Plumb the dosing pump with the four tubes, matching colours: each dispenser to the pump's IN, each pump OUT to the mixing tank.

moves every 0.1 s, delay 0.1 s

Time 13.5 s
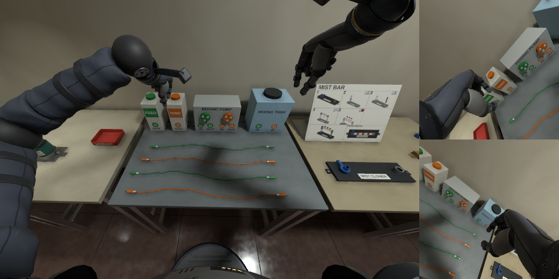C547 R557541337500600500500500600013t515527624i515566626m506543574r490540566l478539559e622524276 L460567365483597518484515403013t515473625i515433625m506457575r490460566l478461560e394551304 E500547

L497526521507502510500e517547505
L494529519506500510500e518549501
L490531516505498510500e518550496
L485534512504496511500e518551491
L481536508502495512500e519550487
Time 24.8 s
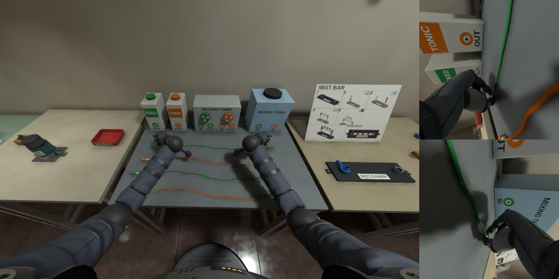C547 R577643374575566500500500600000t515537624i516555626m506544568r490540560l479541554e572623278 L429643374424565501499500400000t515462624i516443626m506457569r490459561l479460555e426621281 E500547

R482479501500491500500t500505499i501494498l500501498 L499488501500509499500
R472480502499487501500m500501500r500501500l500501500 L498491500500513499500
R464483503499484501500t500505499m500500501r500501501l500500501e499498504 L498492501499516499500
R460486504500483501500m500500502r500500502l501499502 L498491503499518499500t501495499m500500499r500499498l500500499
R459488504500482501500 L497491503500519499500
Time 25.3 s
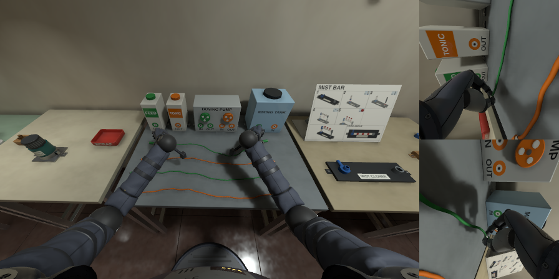C547 R564634376574566513482501598000t515536625i516554626m506544566r490542558l478541553e571622279 L428637376426566515480500402000t515462624i516443626m506457569r490459561l479460555e418620278 E500547

R457490505499482501500e500494508 L497491503500518499500t502494499i501506498
R457491504499483501500e505491512 L496491504499518499500m500500499
R459492504499483501500e501493511 L496492506499518499500t501494498l500499499
R459492505499482501500 L496493506499518499500t500493498i501507498m500499499
R458491505500482501500e499491512 L496493506500518499500t500492497i501508497m500499498r500500499e472482497
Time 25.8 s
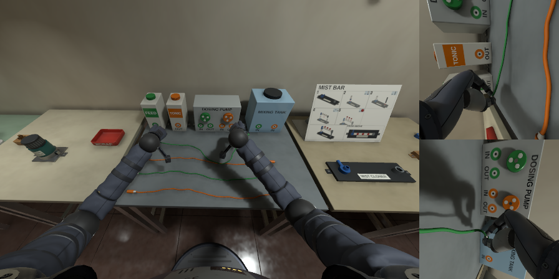C547 R541628379564568536450501587000t515535625i516554626m506544567r490541560l479540554e571619284 L427633379437567539447499415000t516462625i516443626m506456567r490458560l479460554e404616274 E500547

R458492504500482501500m500500501e503487516 L495494506500518499500t500491497r500499498l500500499
R459493505499482501500t501506498i501493498e498489515 L495495506499518499500i501509497m500500498l500500498
R459495506499482502500t501507498m500501500e492492512 L495495507499518499500t500490497i501509497m500500498r499499498l500499498
R458497506499482502500t501508497i501492497m500500498r500501499l500500499e489492511 L495495508499518499500t501490497m500500498r499499498
R458498506500482501500t501509497i501491497r499501498l500501499e489491511 L495496508499519499500m500500498
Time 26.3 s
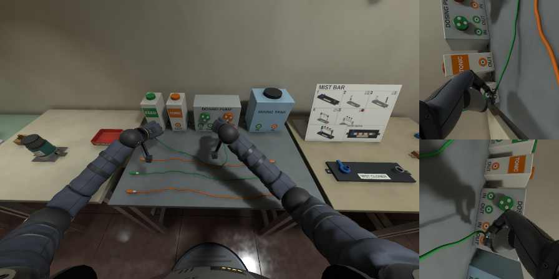C547 R516624383547569555424501565000t514536625i517554626m506544568r490541560l479540554e568614291 L425629383454568557421499438000t515462624i516444626m506455565r490457558l478459552e390605273 E500547

R458500506500482501500t501510497i501490497m500500497l500501498 L495496508499519499500
R459502507499483501500r500501498 L494496508499518499500
R462503507499484501500m500501498r500501498l500501498 L495496507499516499500
R468504507500486501500i502490496m500501498 L495497507499515499500
R475504505500489501500 L497498505499512499500
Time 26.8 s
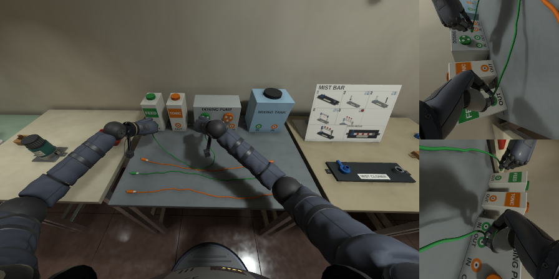C547 R493625387527570566407501536000t514536624i516553626m506544564r490543557l478541552e561608298 L423627388476570568405499468000t515462624i516444626m506455563r490457556l478458551e382593276 E500547

R483502503500492501500 L499498503500509499500
R490501502500495501500i501492497 L500498502500505499500
R496501500t501507498i500494498m500499501r500500501l501499501 L500499501500502500500
R499500500500499501500t501506499m500499503r500499502l501499502
Rm500499504r500499503
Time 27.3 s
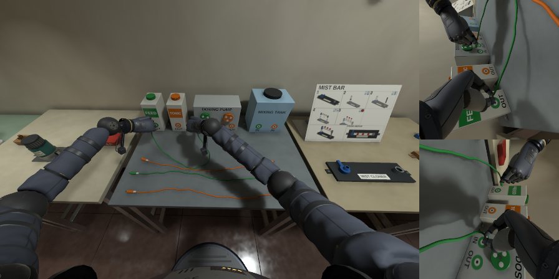C547 R484626389517570569403500524000t514536624i516554626m506545563r490543556l478542551e558606301 L422627390487570570402500482000t515462624i516444626m506455563r490457556l478458551e383592279 E500547

Ri501494498l500499502
hold
hold
L497508503499506500500
L494514506499512500500
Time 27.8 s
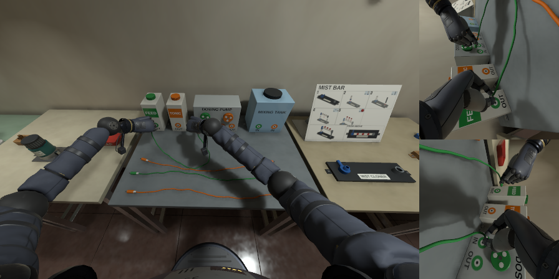C547 R484626389516571569403499523000t514535625i516554626m506544567r490542559l478540554e558606301 L422627390487570570402500482000t515462624i516444626m506455563r490457556l478458551e383592279 E500547

L494514510500513500500
L496511511500511500500
L498506506499506500500
hold
L500500499500500500500
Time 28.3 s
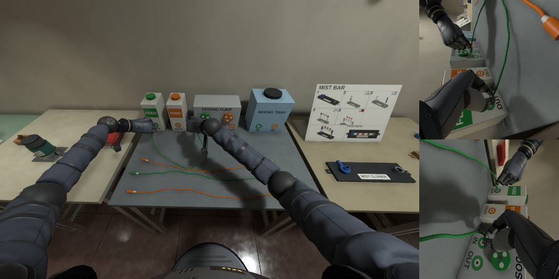C547 R484627389516571569403499523000t514535625i516554626m506544567r490542559l478540554e558606300 L420633394501571570400500501000t515461624i516444626m506455563r490457556l478458551e390594285 E500547

hold
hold
L500499502501500500500
L500499503
L500499504
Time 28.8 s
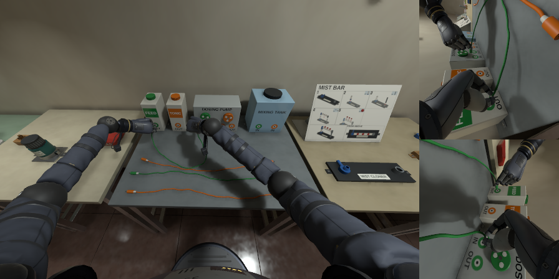C547 R484626389516571569403499523000t514535625i516554626m506544567r490542559l478540554e558606300 L420633395501571571400500501000t515461624i516444626m506455563r490457556l478458551e390594285 E500547

L500500504
L500499505
L500499506
R501501500 L500499507
R501502501499499499500 L499499508
